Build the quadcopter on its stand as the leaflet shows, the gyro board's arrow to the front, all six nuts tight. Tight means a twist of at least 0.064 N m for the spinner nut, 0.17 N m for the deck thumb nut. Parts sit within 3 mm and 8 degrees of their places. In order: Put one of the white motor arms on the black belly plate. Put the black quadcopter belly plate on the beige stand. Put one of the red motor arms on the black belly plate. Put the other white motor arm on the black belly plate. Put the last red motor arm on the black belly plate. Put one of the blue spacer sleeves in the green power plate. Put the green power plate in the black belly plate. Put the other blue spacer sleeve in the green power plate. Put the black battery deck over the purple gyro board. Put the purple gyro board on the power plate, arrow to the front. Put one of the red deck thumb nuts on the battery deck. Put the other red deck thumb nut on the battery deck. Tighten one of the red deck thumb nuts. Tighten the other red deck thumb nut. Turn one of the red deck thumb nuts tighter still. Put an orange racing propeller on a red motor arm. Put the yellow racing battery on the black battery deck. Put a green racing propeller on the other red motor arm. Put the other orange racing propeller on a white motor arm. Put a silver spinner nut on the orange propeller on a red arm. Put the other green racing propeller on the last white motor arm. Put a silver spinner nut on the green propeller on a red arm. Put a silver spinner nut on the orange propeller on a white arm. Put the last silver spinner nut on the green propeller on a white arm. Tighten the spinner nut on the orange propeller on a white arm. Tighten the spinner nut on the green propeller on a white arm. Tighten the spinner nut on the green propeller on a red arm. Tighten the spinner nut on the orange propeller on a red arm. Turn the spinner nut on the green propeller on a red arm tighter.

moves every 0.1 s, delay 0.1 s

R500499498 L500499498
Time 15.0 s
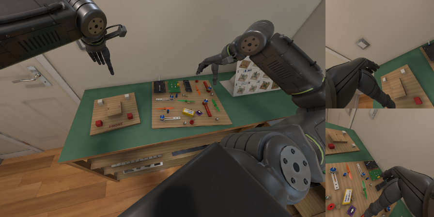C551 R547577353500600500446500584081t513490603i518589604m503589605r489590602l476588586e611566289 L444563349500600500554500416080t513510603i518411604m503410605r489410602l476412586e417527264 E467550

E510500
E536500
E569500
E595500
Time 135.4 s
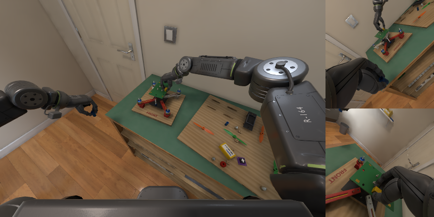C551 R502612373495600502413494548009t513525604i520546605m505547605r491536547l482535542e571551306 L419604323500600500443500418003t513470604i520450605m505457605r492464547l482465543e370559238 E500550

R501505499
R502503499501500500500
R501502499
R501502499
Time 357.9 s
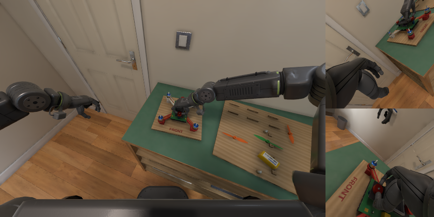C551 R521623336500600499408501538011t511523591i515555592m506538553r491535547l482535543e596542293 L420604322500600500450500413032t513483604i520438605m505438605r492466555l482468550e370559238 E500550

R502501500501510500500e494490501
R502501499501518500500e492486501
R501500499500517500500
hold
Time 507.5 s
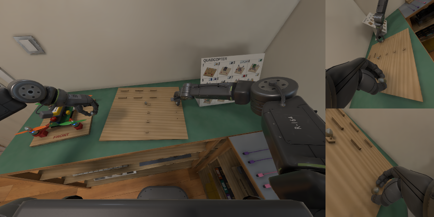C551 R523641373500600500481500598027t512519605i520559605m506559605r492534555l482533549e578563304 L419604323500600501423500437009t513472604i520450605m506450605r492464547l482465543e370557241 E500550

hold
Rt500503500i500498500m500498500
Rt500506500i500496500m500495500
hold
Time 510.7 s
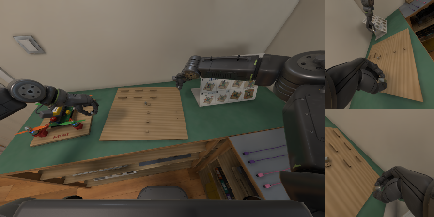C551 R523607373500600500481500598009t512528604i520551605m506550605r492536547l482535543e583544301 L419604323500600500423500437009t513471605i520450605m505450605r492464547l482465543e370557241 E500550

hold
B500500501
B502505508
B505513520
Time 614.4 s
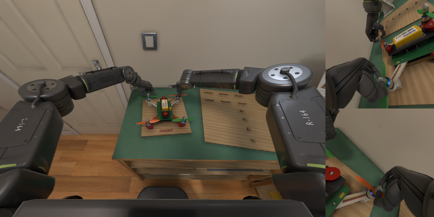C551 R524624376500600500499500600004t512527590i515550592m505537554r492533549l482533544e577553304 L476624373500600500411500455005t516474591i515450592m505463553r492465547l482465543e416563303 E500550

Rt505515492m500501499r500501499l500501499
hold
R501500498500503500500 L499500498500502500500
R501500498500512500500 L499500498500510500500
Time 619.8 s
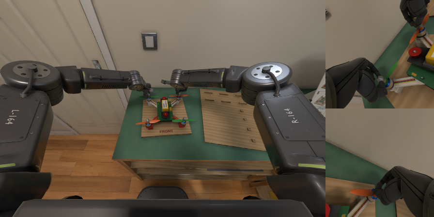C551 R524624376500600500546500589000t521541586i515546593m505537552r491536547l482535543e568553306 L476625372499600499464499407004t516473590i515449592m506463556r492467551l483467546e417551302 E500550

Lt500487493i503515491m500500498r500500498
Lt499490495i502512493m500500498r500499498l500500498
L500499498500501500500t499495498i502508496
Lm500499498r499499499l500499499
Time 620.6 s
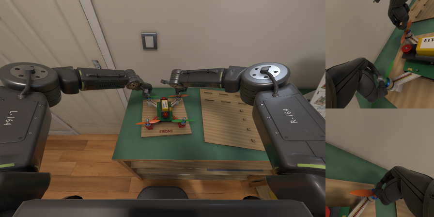C551 R524624376500600500547500589000t521541586i516546593m505537552r491536547l482535543e567553306 L476625372499600500453499412005t516473590i516449592m505462552r491465547l482466543e416551302 E500550

R500501496500512500500 Lt500499500i500501500l500501500
R499501495500520500500 L500499498500499500500t500501500i500499500r500501501l500501501
R499501495500526500500i504482487e474503503 Lt500502500i500498500
R499501495500525500500e471499503 L500499498500498500500t500503500
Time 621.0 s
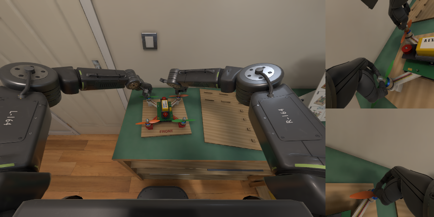C551 R524624376500600500563500578000t521541586i516546593m505537552r491536547l482535543e562555307 L476625372499600500454499411007t516475590i515448592m505462552r492465548l482466544e416551302 E500550

R499500495500517500500l500501500e478498502 Lt500503501i499497500
Lt499504500i499497500
Lt499502500i499496500m500501503r500500502l501500501
Lt499500500m500500505r500502502l501501503
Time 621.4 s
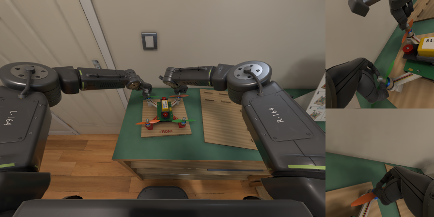C551 R524624376500600500574500568000t521541586i516545593m505537552r491536547l481535543e558553308 L476625372499600499455499411012t515479590i514444592m506463553r492466548l482466544e416551302 E500550

Lm500500506r500501505
R500499498 Lm500500505
Lm500500504l500500503
Lm500501503r500500502
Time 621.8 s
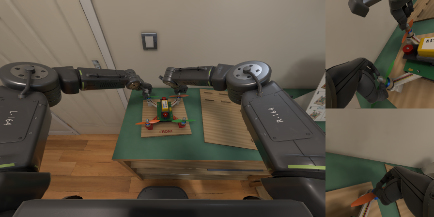C551 R524624376500600500574500568000t521541586i516545593m505537552r491536547l481535543e557554308 L476625372499600499455499411012t515478590i514443592m505463560r492467553l482467547e416551302 E500550

Rt496507496i504482486 Lm500500502
Lr500500501l500500501
R500499498 Lm500500501r500499501l500500501
hold
R500499498
hold
hold
R500499498
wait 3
Rt496505497i504485488m500500501r500500501l500499500
Rt495495502i501496495m500498503r500500503l501498502
Rt493484504i499510498m500499506r500498507l501498505
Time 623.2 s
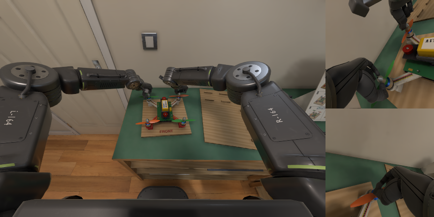C551 R525625376500600500574500568000t521541586i516544593m505537553r491536547l481535543e557554308 L476625373499600499455499411012t515478590i514443592m505464562r492466555l482467550e416551302 E500550

Rt493480505i498515499m500500508r500499504l501498506
Rt494484504
Rt496487503m500501504r500500502l500500503
Rt499495500m500500502
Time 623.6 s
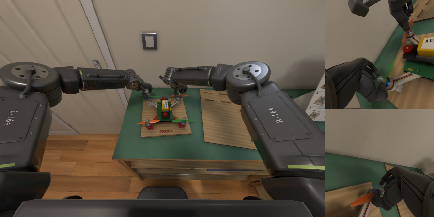C551 R524624376500600500574500568013t515522591i514558592m505537561r491535552l482532549e557554308 L476625373500600500455499411012t515478590i514443592m505464562r492466555l482467550e417551303 E500550

R501499499t500499500
Rt500501499r500500501
Rr500500501
hold
Rr500499501
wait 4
R501500499
hold
hold
hold
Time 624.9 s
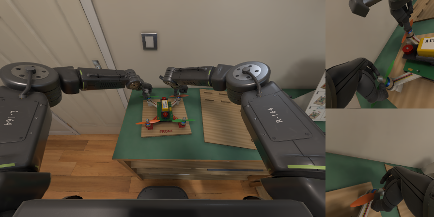C551 R525625377500600500574500568016t514519590i514559592m505537562r492534555l482533550e557554308 L476625373499600500455499411012t515478590i514443592m505464562r492466555l482467550e417551303 E500550

R502499493 L502499498
R502499489501498500500t500503500i500497500 L502500498501498499500
R502499491501485500500t501504499i501496498l500500499 L502500498501488500500
R502499495500471500500t500502500i500498500l501500500 L501500498500477500500
R501499498500461500500t501504499i501496498m500500499l500500499e531492494 L501499499500470500500
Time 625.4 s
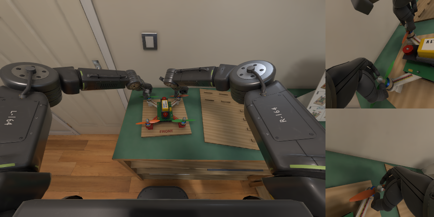C551 R525625374500600500567500575012t514522590i514556591m505537562r492534555l482533550e563552308 L476625373500600500462500407012t515478590i514443592m505464562r492466555l482467550e418551303 E500550

R501500499500457500500t501509497i502491497m500500497r500500498l500500498 L501499499501467500500
R501499499500455501500t500499500i500501500m500500501r500501500l500499500 L501499499501466500500
R501499499500455501500i499504502m500500501r500500501l500500501e530498491 L501499498501467500500e521500507
R501499499500455501500t499495502i498505502r500500501 L500499498500477500500
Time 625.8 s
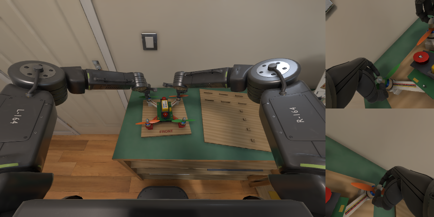C551 R525625374500600500522500598007t515525589i515554590m505536561r492534555l482532549e574550305 L476625373500600500501500400012t515478590i514443592m505464562r492466555l482467550e422551305 E500550

R500499500500455500500i499502501 L500498498500488501500
R500499500500455501500
R499499500500456501500
R500498500501456501500 L500500499500500500500
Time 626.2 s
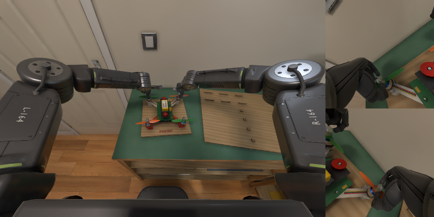C551 R525625374501600499468501595012t514522591i514557592m505536562r492534555l482533550e581551302 L476624372500600500516500401012t515478590i514443592m505464562r492466555l482467550e425550306 E500550

R500498501501458501500
R500498501501470501500 L500500499
hold
R499499499501495501500
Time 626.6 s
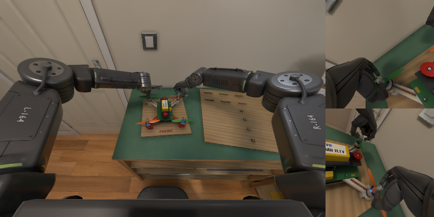C551 R525625375501600500431501572012t514522591i514557592m505536562r492534555l482533550e584558302 L476625372500600500516500401012t515478590i514443592m505464562r492466555l482467550e425550305 E500550

R499499498
hold
hold
hold
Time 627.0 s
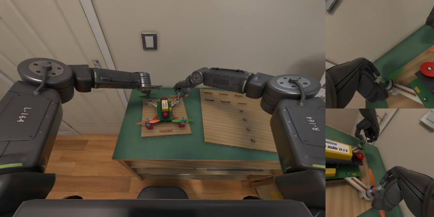C551 R525624375500600500429500571012t514522591i514557592m505536562r492534555l482533550e584558301 L476625372500600500516500401012t515478590i514443592m505464562r492466555l482467550e425550306 E500550

hold
hold
L499500499
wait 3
L499499499
L498498499t500498500i501504499
Lt500495500i501506499
hold
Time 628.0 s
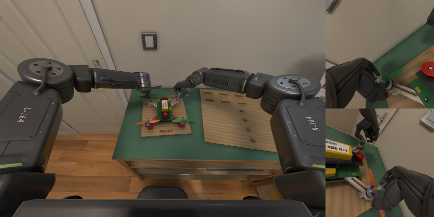C551 R525624375500600500429500571012t514522591i514557592m505536562r492534555l482533550e584558301 L476625373500600500516500401010t515477590i515445592m505464562r492466555l482467550e424550305 E500550

Li501505500
Lt499503500i500504501
R499500499 Lt500500499i500502499
L500500499t500493496i501507495m500500498r500500498l500500499
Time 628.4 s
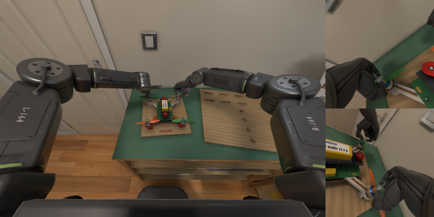C551 R525625375500600500429500571012t514522591i514557592m505536562r492534555l482533550e584558301 L476624373500600500516500401007t514476591i515450592m506464562r492466555l482467550e424550305 E500550

Lt502485493i503512492m500500497l501500498
L500499498500502500500t502484492i503513492r500500497
L500499499500511500500t501486493i502513493m500500497l501500498
L500499499500521500500t501484492i502514492m500500497r500500498l501500498
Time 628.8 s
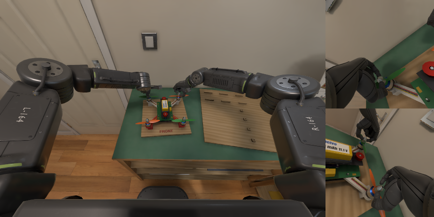C551 R525625375500600500429500571012t514522591i514557592m505536562r492534555l482533550e584558302 L476625373500600500514500401005t515474590i515450591m506464559r492466553l483467548e424550305 E500550

L500499499500528499500t501489495i502510495r500500498
L500500499501529499500t501488494i501512493m500500497r500500498l500500498e487501496
L500500499501521499500t500486493i502514492r500500498l500500498
Lt500485492i503515491m500500498r500500498
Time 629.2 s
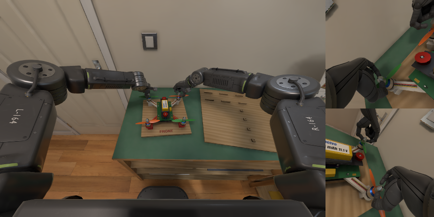C551 R525625375500600500429500571012t514522591i514557592m505536562r492534555l482533550e584559302 L476625373500600500484500401005t517474590i516450592m506463556r492466550l483467546e419550303 E500550

Lt499486493i503514492m500500498r500500498l500499498
Lt499485492i503515491r500499498
Lt499484491i503516490m500499498
Lt499488494i502512493m500499499
Lt499496498i500505498m500500501r500500501
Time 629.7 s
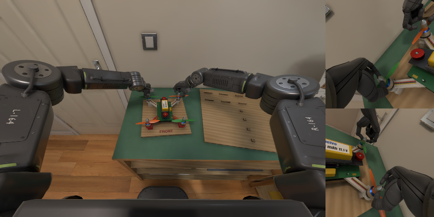C551 R525625375500600500429500571012t514522591i514557592m505536562r492534555l482533550e584559302 L476625373501600500478501402005t517474590i515450592m506463553r492465548l482466543e418550303 E500550

L501500499500499501500t500501500i500499500r500501501
Lt500502500
L500500499500498500500t500502500i500498500
L500499499500499500500t500503500i500498500
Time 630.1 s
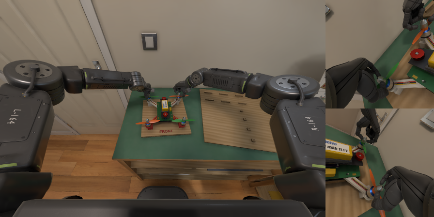C551 R525625375500600500429500571012t514522591i514557592m505536562r492534555l482533550e584559302 L476625373500600500480500402008t517476590i515448592m506463554r492466549l482466543e419550304 E500550

Lt500504501i499496500
Lt500503500
Lt499500500i500497500m500501503r500500502l500501501
Lt498499500m500500505r499499504l500501504
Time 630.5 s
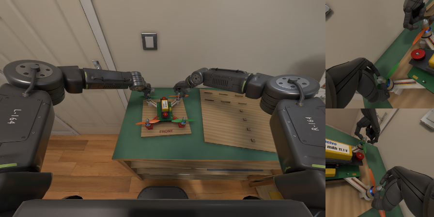C551 R525625375500600500429500571012t514522591i514557592m505536562r492534555l482533550e584559302 L476625373500600500480500402012t516479591i514444592m506464556r492467550l482467544e419550304 E500550

Lm500500505
Lm500500505r500500503
R500499499t501503500i501497500 Lr500501503
Rt501505500i501495500 Lr500500502l500500501
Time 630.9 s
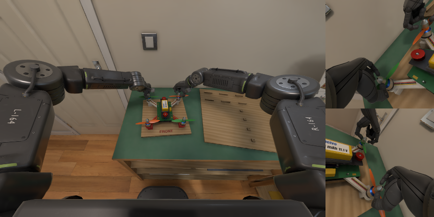C551 R525625375500600500429500571012t514522591i514557592m505536562r492534555l482533550e584559302 L476625373500600500480500402012t515478591i515443592m506464561r492466554l482467547e419550304 E500550

Ri501495500 Lr500500502l500500501
Ri500495500 Ll500500501
Rt499497500i500495500 Ll500500501
Rt500497499i500499499 Ll500500502
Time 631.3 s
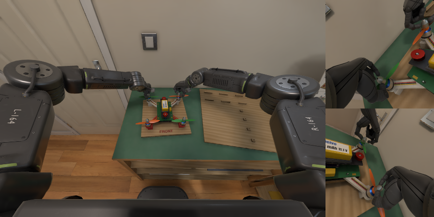C551 R525625375500600500429500571006t515525591i515551592m505536562r492534555l482533550e584559302 L476625373500600500480500402012t515478591i515443592m506464562r492466555l482467549e419550304 E500550

Rt500505497i501494496m500500499r500500499l501500499
Rt501512495i502489493m500500497r500500497l501500498
Rt502514494i503487492
Ri502488493m500500497l501500498
